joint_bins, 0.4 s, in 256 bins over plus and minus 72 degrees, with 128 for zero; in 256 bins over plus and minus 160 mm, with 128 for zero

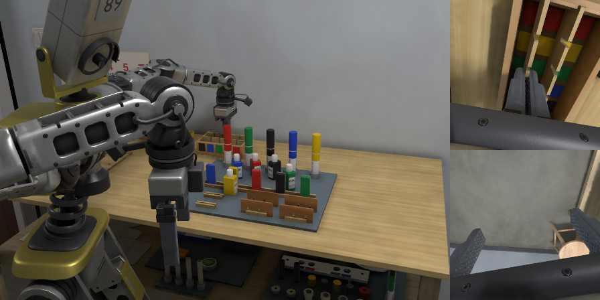R joints 9 110 12 120 118 -98 32, 301 -364 1127, 0 0 -100, 0 100 0, 110. L joints 81 81 -105 42 -72 73 -60, 312 710 876, 0 0 -100, -32 -95 0, 3. Torso joints 424. Base. Camera 423 -987 1524, -7 92 -38, 100 6 -4

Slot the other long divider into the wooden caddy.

128 128 128 128 128 128 128 255 127 127 128 127 129 127 127 1 128 128 128 128
